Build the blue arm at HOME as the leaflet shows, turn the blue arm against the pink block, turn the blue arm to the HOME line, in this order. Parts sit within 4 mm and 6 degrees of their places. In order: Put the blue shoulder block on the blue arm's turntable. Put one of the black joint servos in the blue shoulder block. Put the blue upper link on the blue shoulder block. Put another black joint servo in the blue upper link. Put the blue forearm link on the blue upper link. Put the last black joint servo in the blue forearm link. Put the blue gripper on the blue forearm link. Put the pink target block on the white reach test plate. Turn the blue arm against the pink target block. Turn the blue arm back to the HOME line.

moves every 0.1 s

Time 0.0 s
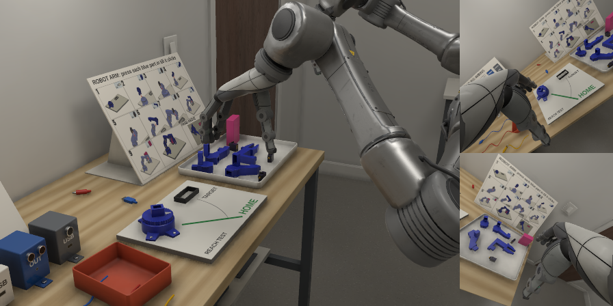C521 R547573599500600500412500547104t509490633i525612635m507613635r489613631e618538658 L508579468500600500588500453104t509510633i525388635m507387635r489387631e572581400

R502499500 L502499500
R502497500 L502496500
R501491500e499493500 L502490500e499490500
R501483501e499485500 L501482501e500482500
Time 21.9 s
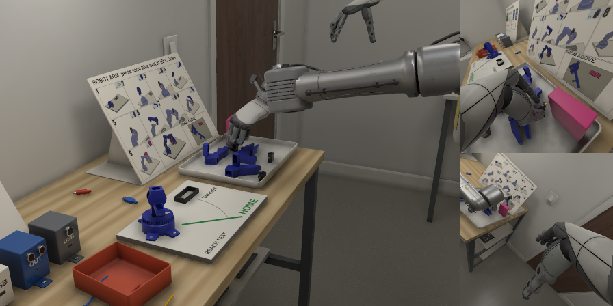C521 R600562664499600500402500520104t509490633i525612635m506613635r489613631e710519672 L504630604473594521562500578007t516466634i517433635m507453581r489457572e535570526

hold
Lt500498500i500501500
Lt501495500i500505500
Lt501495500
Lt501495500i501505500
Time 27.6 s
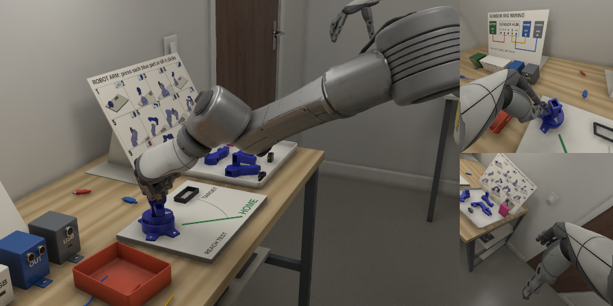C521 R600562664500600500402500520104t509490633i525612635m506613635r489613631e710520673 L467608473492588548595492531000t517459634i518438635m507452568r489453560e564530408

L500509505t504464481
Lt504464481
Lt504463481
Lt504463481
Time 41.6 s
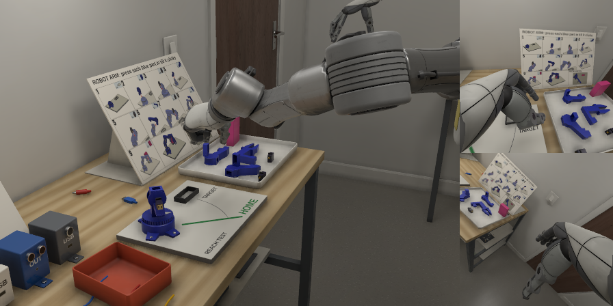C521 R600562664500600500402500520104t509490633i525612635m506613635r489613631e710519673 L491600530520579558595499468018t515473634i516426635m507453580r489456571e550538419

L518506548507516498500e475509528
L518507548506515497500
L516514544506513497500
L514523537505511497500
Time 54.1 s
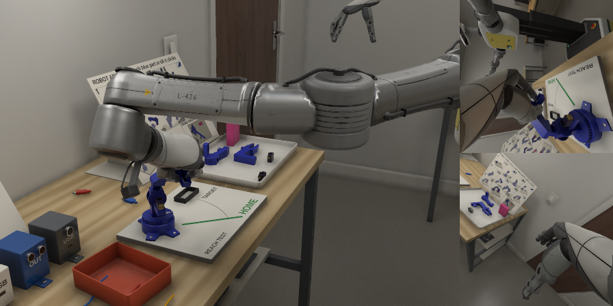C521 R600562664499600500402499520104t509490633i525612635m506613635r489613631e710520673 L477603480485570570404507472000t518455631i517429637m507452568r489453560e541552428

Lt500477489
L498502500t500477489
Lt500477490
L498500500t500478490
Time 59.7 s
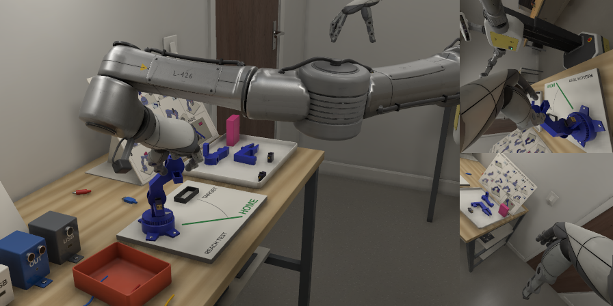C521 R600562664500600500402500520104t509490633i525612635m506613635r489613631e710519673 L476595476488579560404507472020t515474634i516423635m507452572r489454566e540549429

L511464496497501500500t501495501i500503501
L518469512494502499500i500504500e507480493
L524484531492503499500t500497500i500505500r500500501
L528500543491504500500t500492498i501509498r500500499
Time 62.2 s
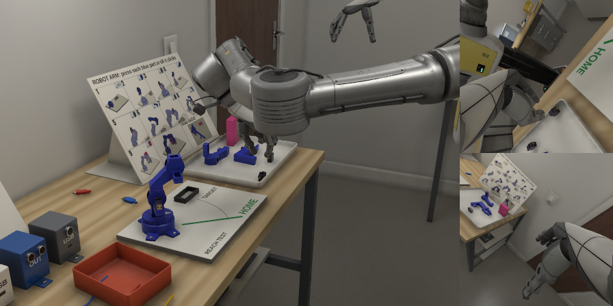C521 R600562664499600500402500520104t509490633i525612635m506613635r489613631e710519672 L520614545516594531411500545009t516467634i516432636m507453581r489457572e525560466

hold
L500499498
hold
hold
hold
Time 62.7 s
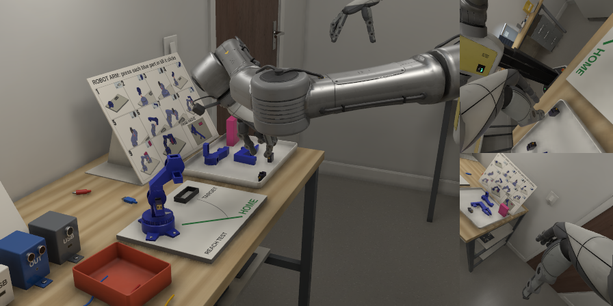C521 R600562664499600500402500520104t509490633i525612635m506613635r489613631e710519672 L520614545516594531411500545009t516467634i516432636m507453581r489457572e525560466

L502510500
L503521502
L503529503
L503530504
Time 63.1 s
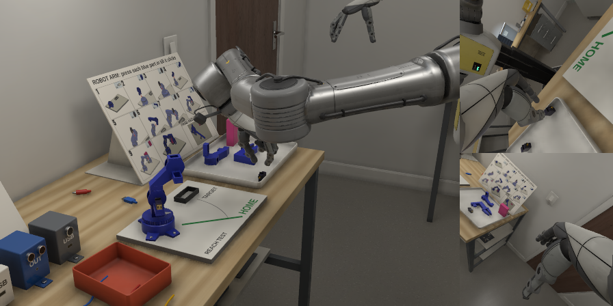C521 R600562664499600500402500520104t509490633i525612635m506613635r489613631e710519672 L521621546516594531411500545009t516467634i516432636m507453581r489457572e526564467

L504523503
L503513502e500505506
L502505501
L501501500
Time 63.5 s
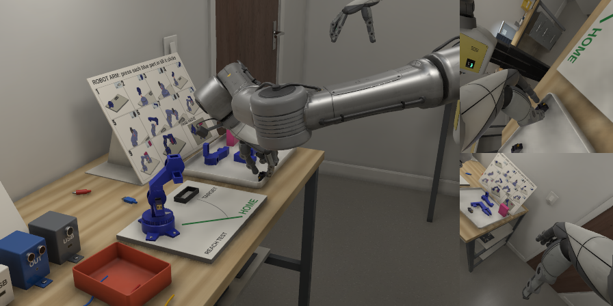C521 R600562664499600500402499520104t509490633i525612635m506613635r489613631e710519672 L522629547516594531411500545009t516467634i516432636m507453581r489457572e526567469

hold
Lt500499500i500502500
Lt501496500i501506500
hold
Lt501496500
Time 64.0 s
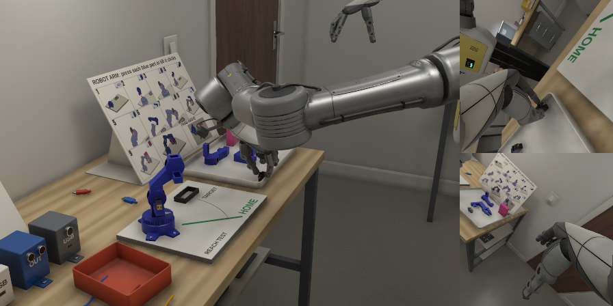C521 R600562664499600500402500520104t509490633i525612635m506613635r489613631e710519672 L522629547516594531411500545004t516464634i517435636m507453581r489457572e526567469

Lt501497500i500500499
Lt501497500
Lt501497500
Lt501497500
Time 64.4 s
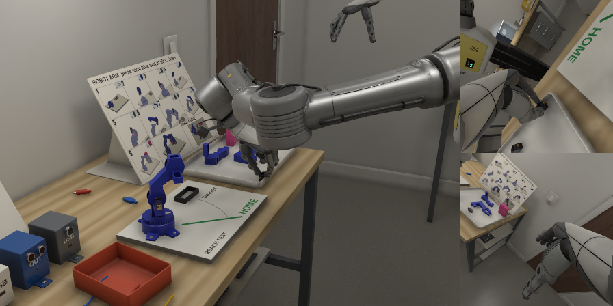C521 R600562664499600500402500520104t509490633i525612635m506613635r489613631e710519672 L522629547516594531411500545001t517461634i517435635m507453581r489457572e526567469

Lt500499500i500499500
Lt500498499i500504499m500500499r500500499
Lt500494498i501508498m500500496r500500497
Lt500492497i501509497
Lt500491497m500500496r500500497
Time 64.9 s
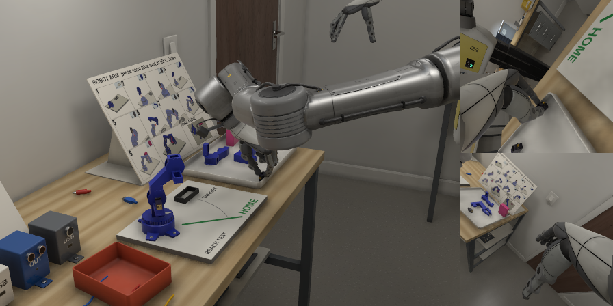C521 R600562664499600500402500520104t509490633i525612635m506613635r489613631e710519672 L522629547516594531411500545000t517460634i517436635m507452577r489457569e526567469

Lt500491497m500500497r500500497
L501498499t500491498i501508498m500500497r500500497
L501487499t500492498m500500497r500500497
L500478499t500492497m500500497r500500497
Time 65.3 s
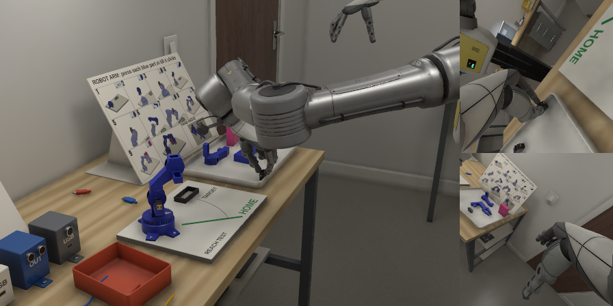C521 R600562664500600500402500520104t509490633i525612635m506613635r489613631e710519672 L522625547516594531411500545000t517459634i517436635m507452574r489457565e526567468

L500482499t501490497i502510497m500500497r500499497
L501492499t501490497m500500497r500499497
Lt501490497m500500497
Lt500490497m500500497r500499498
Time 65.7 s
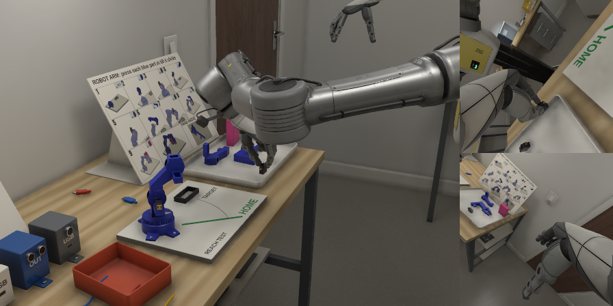C521 R600562664499600500402500520104t509490633i525612635m506613635r489613631e710519672 L522622547515594531411500545000t517459634i518436635m507452570r489456562e526564468

L500500499499499500500t501490497m500499497
L499500499500495500500
L497501500500491500500t501490497r500498499
L495502501501486500500
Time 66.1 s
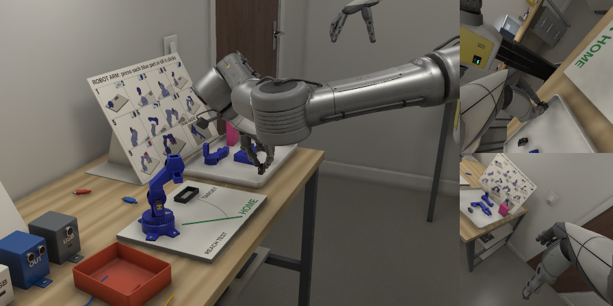C521 R600562664499600500402499520104t509490633i525612635m506613635r489613631e710519672 L521623548513594531408500539000t517459634i518436635m507451568r489454561e526565467

L494502502501482499500
L494502503501480499500
L494502503501480500500e502499489
L494502503501481500500
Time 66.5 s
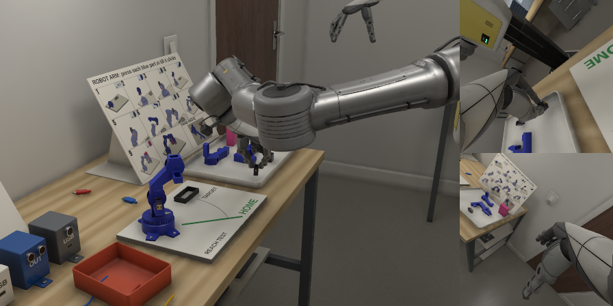C521 R600562664499600500402500520104t509490633i525612635m506613635r489613631e710519672 L517624550504594535400501509000t517459634i518436635m507451568r489453560e527565462

L494501502501481500500
L493501502501480500500
L494502503501480499500
L495504503501483499500
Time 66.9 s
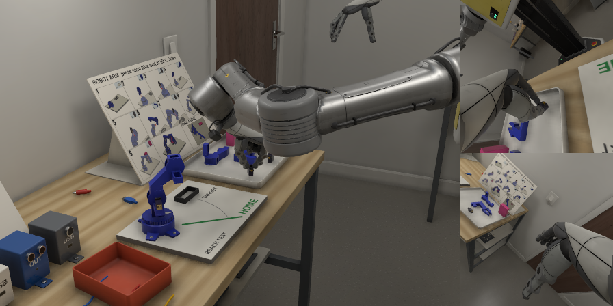C521 R600562664499600500402500520104t509490633i525612635m506613635r489613631e710519672 L514625551496594535401502484000t517459634i518436635m507451568r489453560e529566456

L496507502501486500500
L498508500501492500500
L500506499501497500500t501493498i501508498
L500503499t500498499i500503499
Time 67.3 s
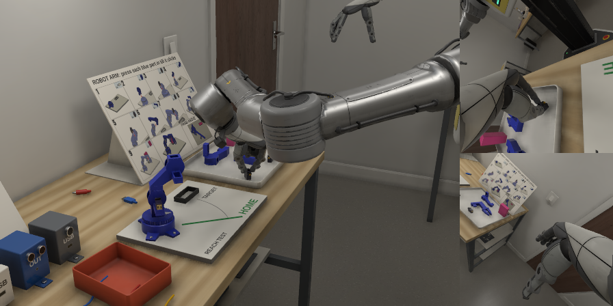C521 R600562664499600500402500520104t509490633i525612635m506613635r489613631e710519672 L513628552492593535404502471000t517459634i518436635m507451568r489453560e530567454

Lt500501500i500499500
L501500499
Li500499500
Lt500501500i500499500
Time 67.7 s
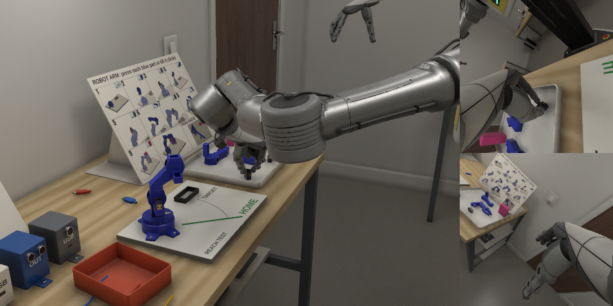C521 R600562664499600500402500520104t509490633i525612635m506613635r489613631e710519672 L513629552492593535404502471001t517461634i517434635m507451568r489453560e530568454

Lt500503500i500497500
Lt499509500i500494500m500501503r500502503
Lt499507500i499495500m500501505r500503507
Li499498500m500502508r500503507
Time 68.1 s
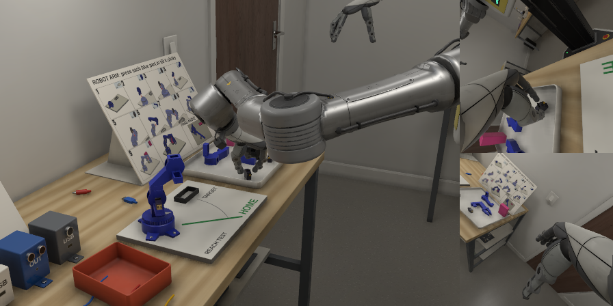C521 R600562664499600500402500520104t509490633i525612635m506613635r489613631e710519672 L513629552492593535404502471011t516468634i517429635m507452571r489456565e530568454

Li499501500m499501508r500502507
Lt500501500
Lm499500504r500500503
hold
L501499500499500500500m500500502r500500501
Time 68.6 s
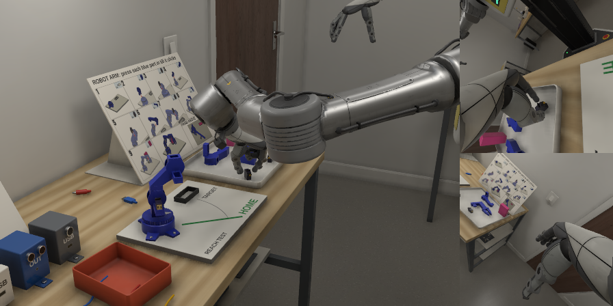C521 R600562664499600500402500520104t509490633i525612635m506613635r489613631e710519672 L513629552492593535404502471011t515469634i517430636m506454579r489457570e530568454

L500497501496500499500r500500501
L500495502493499499500
L500493503489498498500
L500492504486498497500e491488526
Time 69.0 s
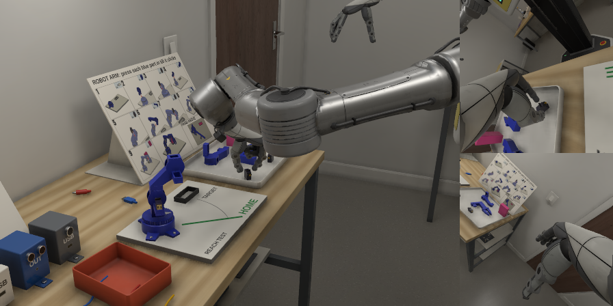C521 R600562664500600500402500520104t509490633i525612635m506613635r489613631e710519672 L513628552493596528404501471011t515469634i517430636m507454580r489457571e528566458

L500491505484499496500e490486533
L500491506484499496500
L500492505487498497500
L501495503490498498500
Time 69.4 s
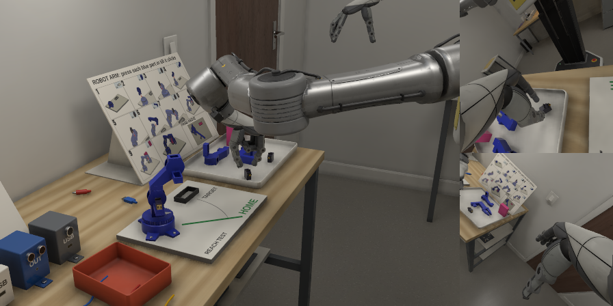C521 R600562664500600500402500520104t509490633i525612635m506613635r489613631e710519672 L513624554499600504405500468011t515469634i517430635m507454580r489457571e525561470

L501497500
hold
L500499499500500500500
hold
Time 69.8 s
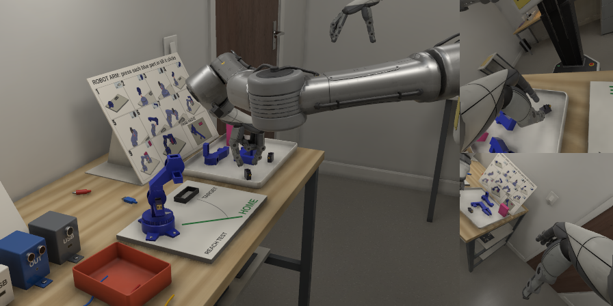C521 R600562664499600500402499520104t509490633i525612635m506613635r489613631e710519672 L513624554500600500406500467011t515469634i517430635m507454580r489457571e524560472

L501499499
L501500499500501500500
L501507498500502500500
L502514498501504500500
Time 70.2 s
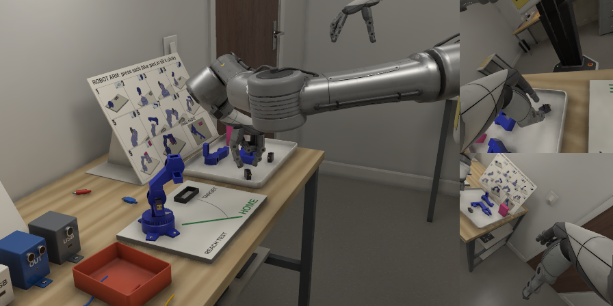C521 R600562664499600500402499520104t509490633i525612635m506613635r489613631e710519672 L513625554500600499405500468011t515469634i516430635m507454580r489457571e525561473

L502516498
L501512498500501500500
L500506498
hold
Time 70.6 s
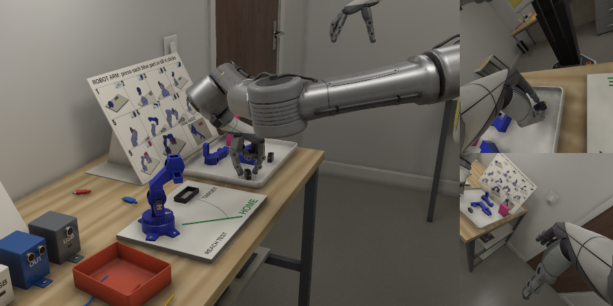C521 R600562664499600500402499520104t509490633i525612635m506613635r489613631e710519672 L513630554500600500404500471011t515469634i516430635m507454580r489457571e525564474

hold
L501499499t500499500i500502500
Lt500496500i500505500
Li500505500
Lt501496500i501506500
Lt501496500i501506500
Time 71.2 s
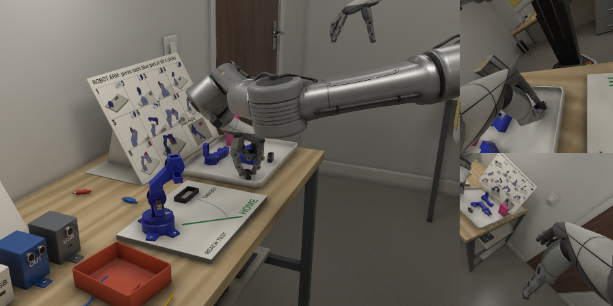C521 R600562664499600500402500520104t509490633i525612635m506613635r489613631e710519672 L513630554500600500404500471005t516465634i517435636m507453580r489457571e525564473

Li501506500
Lt500496500i500506500
Lt501493498i501508497
Lt502477491i504523489m500500497r500500497
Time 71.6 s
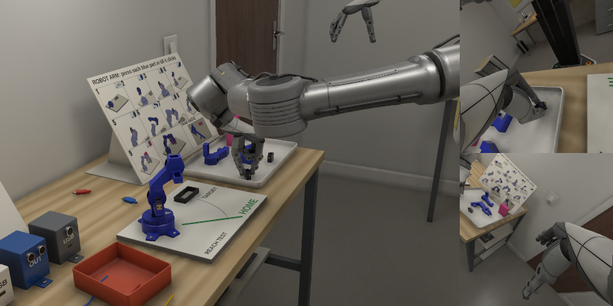C521 R600562664499600500402499520104t509490633i525612635m506613635r489613631e710519672 L513630554500600500404500471001t516464635i517439637m507453580r489457571e525564473

Lt504464482i507535479
Lt505461479i508537477m500500496r500500497
Lt505461480i507538477m500500497r500500497
Lt505462480m500500497r500500497
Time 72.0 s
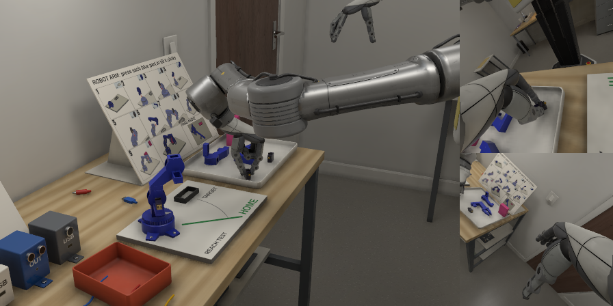C521 R600562664499600500402500520104t509490633i525612635m506613635r489613631e710519672 L513630554500600500404500471000t517461633i518440635m507453576r489457568e525564473

Lt505462480m500500497r500500497
Lt505462480m500500497r500500497
Lt505462480m500500497r500499497
Lt505462480m500500497r500499497
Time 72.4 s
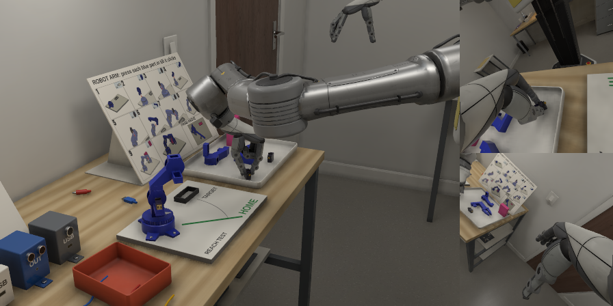C521 R600562664499600500402500520104t509490633i525612635m506613635r489613631e710519672 L513630554500600500404500471000t517461633i518440635m507453572r489456564e525564473

Lt505462480m500500497
L501498499t505462480m500500497r500499498
L501492499t505462480m500499498
L500484499t505462480m500499498r500499499
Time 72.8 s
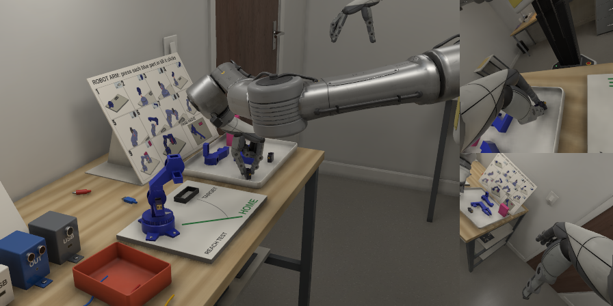C521 R600562664499600500402500520104t509490633i525612635m506613635r489613631e710519672 L513630554500600500404500471000t517461633i518440635m507453569r489455561e525564473

L500474499t505462480m500499499r500498499
L501469499t505462480m500499499
L501472499t505462480e498484501
L501478499t505462480
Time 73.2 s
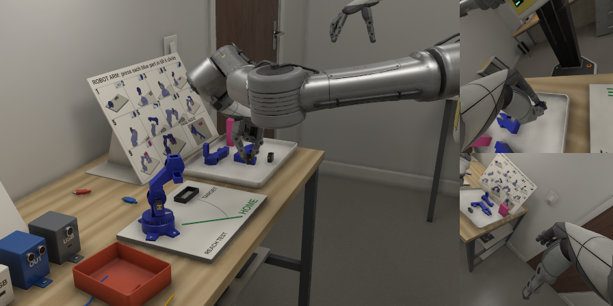C521 R600562664499600500402499520104t509490633i525612635m506613635r489613631e710519672 L513618554500600500404500471000t517461633i518440635m507451568r489453560e524558472

L500488499t505462480
Lt505462480
Lt505462480
Lt505462480
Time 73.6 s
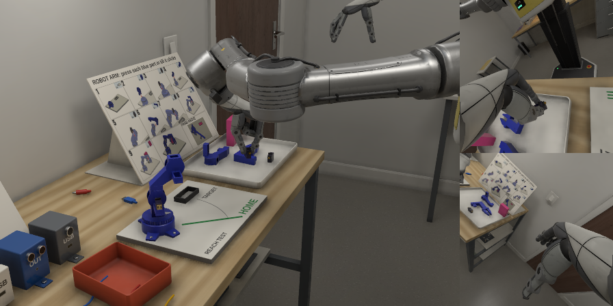C521 R600562664500600500402500520104t509490633i525612635m506613635r489613631e710519672 L513615554500600500404500471000t517461633i518440635m507451568r489453560e524556472

L501498498500499500500t504462480
L501491498500495500500t504462480
L500482497500491500500t504462480
L499473497500486500500t504462480
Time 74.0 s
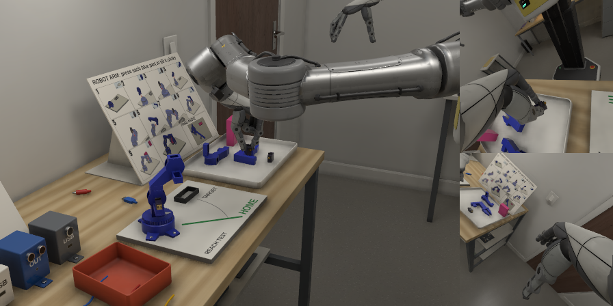C521 R600562664499600500402500520104t509490633i525612635m506613635r489613631e710519672 L513612553500600500407500465000t517461633i518440635m507451568r489453560e524554470

L499468496501482500500t504462480
L500465496501481499500t504462480
Re496502502 L500464495500481499500t504462480e504479481
L499464496500480500500t504462480e504477483
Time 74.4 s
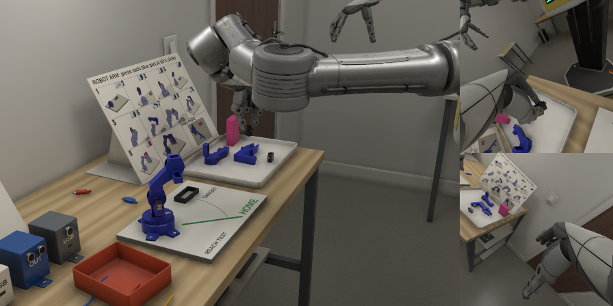C521 R600562664500600500402500520104t509490633i525612635m506613635r489613631e710519672 L513598552500600500419500441000t517461633i518440635m507451568r489453560e526546462

L499464496500480500500t504462480e505479483
L499465496501481500500t504462481e506482483
L499466495501481500500t504462481e507481483
L498468493501480500500t504462480
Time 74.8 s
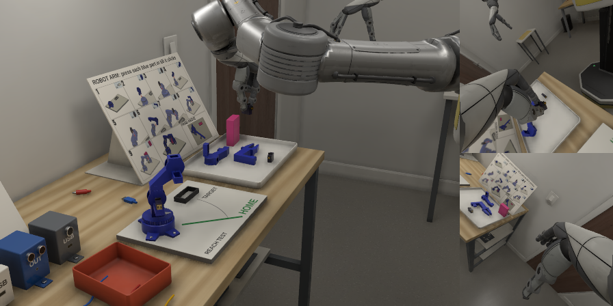C521 R600562664500600500402500520104t509490633i525612635m506613635r489613631e710519672 L512583551500600500439500421000t517461634i518440635m507451568r489453560e529537454

L497473490500480500500t504462480
L494482484500481500500t504462480
L491490478500481500500t504462480
L489496473501481499500t504462480
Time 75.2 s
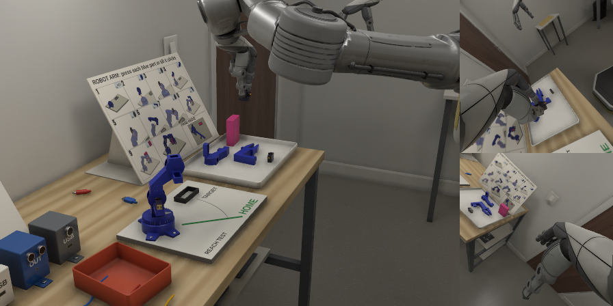C521 R600562664499600500402499520104t509490633i525612635m506613635r489613631e710519672 L510576546500600500461500408000t517461634i518440635m507451568r489453560e534532444

L488499471501481500500t504462480
L488499471500480500500t504462481
L488499471500480500500t504462481
L488500471500481500500t504462480
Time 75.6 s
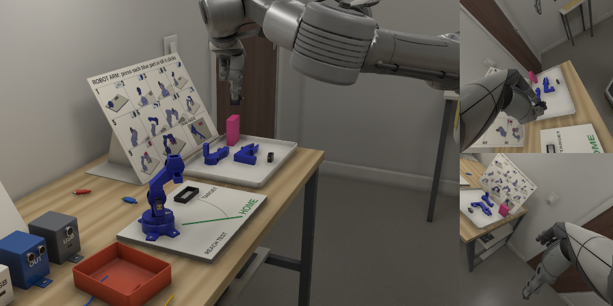C521 R600562664499600500402500520104t509490633i525612635m506613635r489613631e710519672 L505575535501600500489500401000t517461634i518440635m507451568r489453560e541529432

L488500471500481500500t504462480
L488499472500481501500t504462480
L488499472500481501500t504462480e518490482
L488499472500481500500t504462480
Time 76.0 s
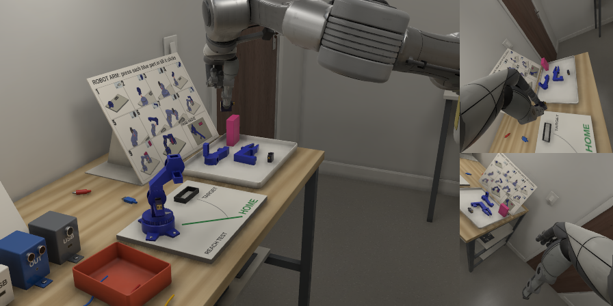C521 R600562664500600500402500520104t509490633i525612635m506613635r489613631e710519672 L499575522500600500520500402000t517461634i518440635m507451568r489453560e549526423

L489499472500481500500t504462480
L489499471500480500500t504462481
L488499471500480500500t504462481
L488500471499481501500t504462480
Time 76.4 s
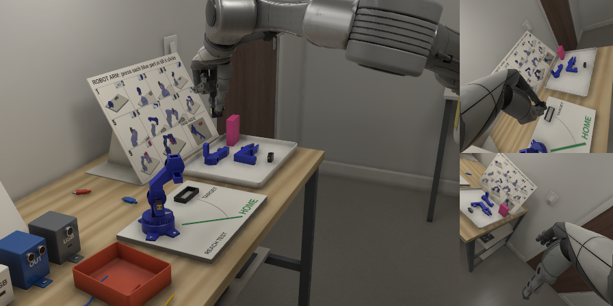C521 R600562664499600500402499520104t509490633i525612635m506613635r489613631e710519672 L494575510501600501547500412000t517461634i518440635m507451568r489453560e557523416

L488500472499481501500t504462480
L489499472500481500500t504462480
L488499472500480500500t504462481
L488499471500480501500t504462481
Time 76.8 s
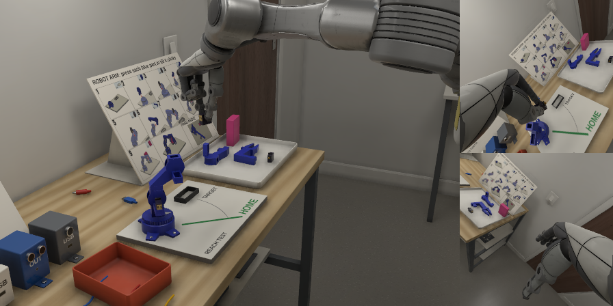C521 R600562664499600500402500520104t509490633i525612635m506613635r489613631e710519673 L488575498501600501570500429000t517461634i518440635m507451568r489453560e563522412

L489500472499481501500t504462480
L490501474500481500500t504462480
L490501477501481499500t504462480
L492503481501481499500t504462481
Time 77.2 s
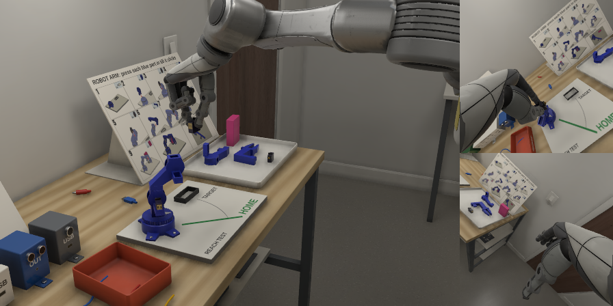C521 R600562664499600500402500520104t509490633i525612635m506613635r489613631e710519673 L484576488501600501585500448000t517461634i518440635m507451568r489453560e567521409

L494505485502481498500t504462481
L496507487503481497500t504462481
L496508488503481497500t504462480
L496508489503481498500t504462480
